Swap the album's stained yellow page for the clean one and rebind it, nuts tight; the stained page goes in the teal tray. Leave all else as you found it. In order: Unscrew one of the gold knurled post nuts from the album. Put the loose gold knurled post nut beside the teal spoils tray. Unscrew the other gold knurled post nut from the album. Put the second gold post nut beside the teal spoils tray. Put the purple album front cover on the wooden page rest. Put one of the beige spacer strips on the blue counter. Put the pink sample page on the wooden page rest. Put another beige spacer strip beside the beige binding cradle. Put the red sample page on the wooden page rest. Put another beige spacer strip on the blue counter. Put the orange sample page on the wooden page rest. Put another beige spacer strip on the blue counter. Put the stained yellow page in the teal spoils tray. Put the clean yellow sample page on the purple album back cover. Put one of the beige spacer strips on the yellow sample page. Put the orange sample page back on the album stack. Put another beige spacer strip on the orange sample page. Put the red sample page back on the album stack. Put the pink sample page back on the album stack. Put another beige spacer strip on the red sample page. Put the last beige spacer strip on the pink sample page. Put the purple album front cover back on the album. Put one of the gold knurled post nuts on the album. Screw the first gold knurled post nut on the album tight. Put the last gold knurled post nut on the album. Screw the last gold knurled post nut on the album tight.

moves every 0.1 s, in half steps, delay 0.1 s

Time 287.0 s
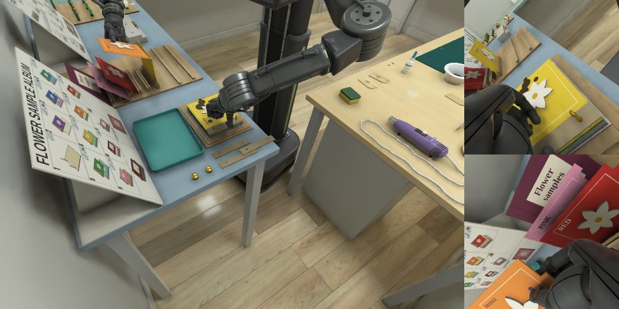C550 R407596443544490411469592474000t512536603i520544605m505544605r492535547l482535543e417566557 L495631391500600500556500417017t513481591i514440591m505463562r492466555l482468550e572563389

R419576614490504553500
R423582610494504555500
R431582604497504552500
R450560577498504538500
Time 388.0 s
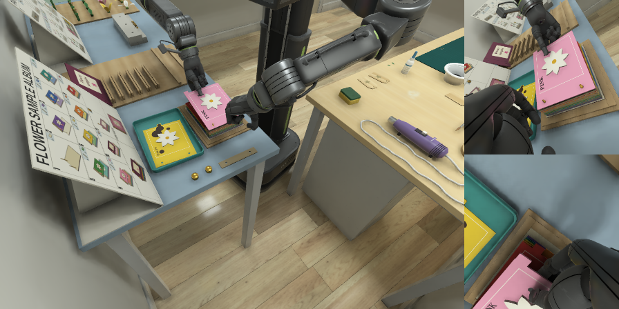C550 R475624415544534417489594533000t513535603i520543605m505544605r492536547l482535542e426578509 L507616372500600500584500446018t514482591i514440591m506464562r492466555l482468550e588555392

R500496503t500500499i500501500m499500500 L494542484499530498500
R500494503t500499500m498501500 L492560478499542498500e431530487
R500492503t500499500i500502500m499501500 L491568474497546500500e416532485
R501492502t500499500i500502500m500502500 L491568474498548501500
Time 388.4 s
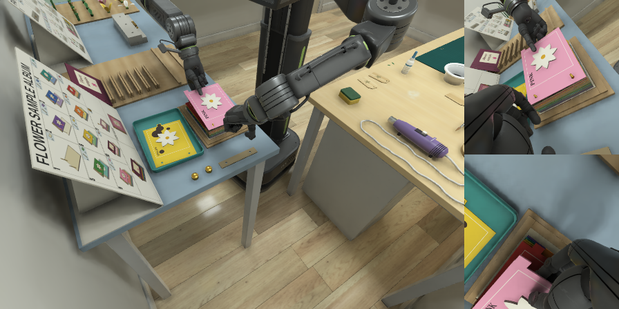C550 R475624415544534417489594533000t512533604i520544605m505546605r492536547l482535542e426577509 L506623369500600500574500433018t514482591i514440591m506464562r492466555l482468550e582558390

R498492501t501498500i500503500m500503500 L491564477498546501500
R486494502504502505500t501492500i500509500m500508499r500500501l500500502 L493546485500532500500
R469498500511504509500m500507500r500498505l500499503 L496524493499518498500
R456500501514504514500r500499504l501498505 L499508498
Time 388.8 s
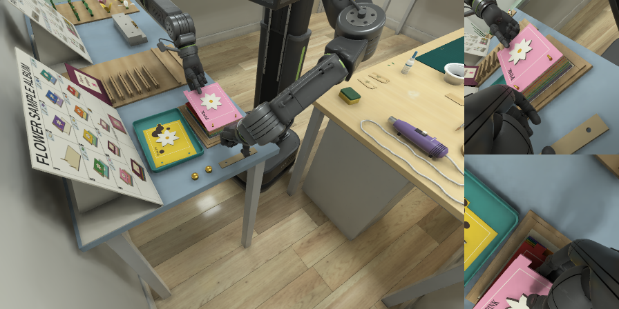C550 R474623415543535417488593534010t513528604i520550605m505552605r492536547l482535543e426577509 L505633365500600501557501418018t514482591i514440591m506464562r492466555l482468550e569563389

R452500499516504515500r500499506l501497504
R452502499516504515500t500499501l500499504
R453506501517506514500r500499504
R461514504520504514500r500500502l500500502
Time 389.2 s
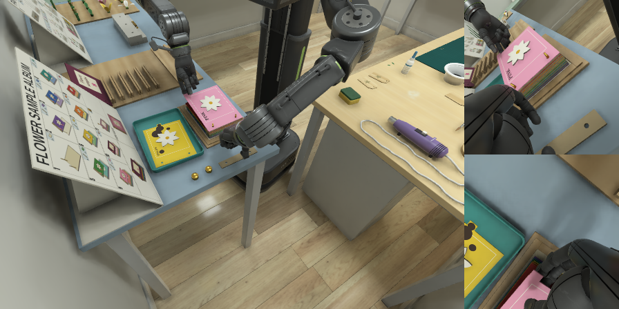C550 R465624414537547420481588543017t513524605i520554605m505555605r492534554l482533549e425573506 L505634364500600500556500417018t514482591i514440591m506464562r492466555l482468550e567564389

R474522509523502512500r500500501
R484526509519502510500
R492528509
R493520514
